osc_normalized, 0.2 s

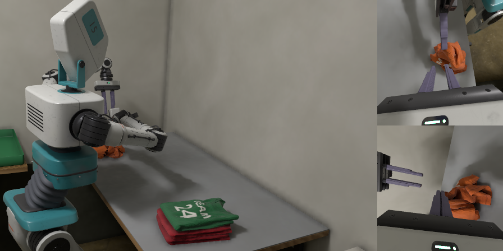R 422 350 156, 23 88 -42, -1 -43 -90, 2. L 463 433 212, -6 -34 -94, -99 16 0, 30. Base. Camera -509 -1384 725, 62 74 -27, 78 -63 8

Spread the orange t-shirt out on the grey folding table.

[-0.003, -0.071, 0.108, -0.033, 0.000, -0.016, 0.97, 0.000, 0.000, 0.000, 0.000, 0.000, 0.000, 0.53, 0.000, 0.000, 0.000]
